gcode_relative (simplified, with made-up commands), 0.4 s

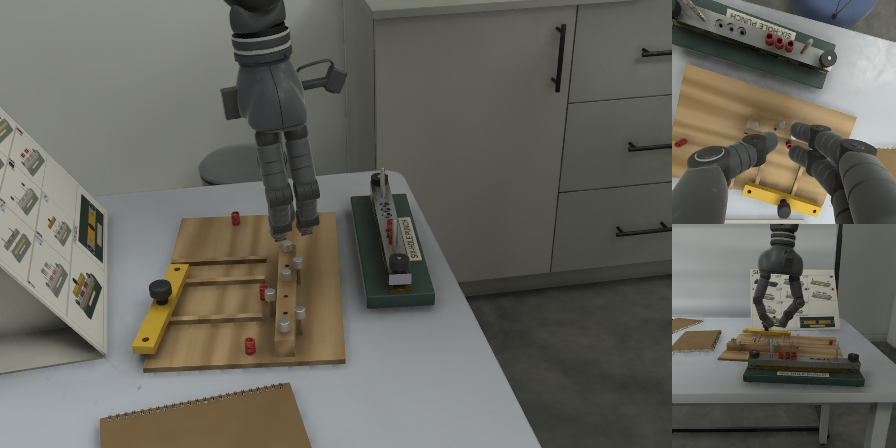R 795 104 100, -10 4 -99, -51 85 9, 13, tips 0 -18 177, 15 17 178, -15 17 178. Camera 504 907 553, 25 -84 -48, -96 -26 -3

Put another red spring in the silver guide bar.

G91 G1 X13.9 Y15.3 Z-5.5 A-0.8 B0.0 C-16.5 S13.1
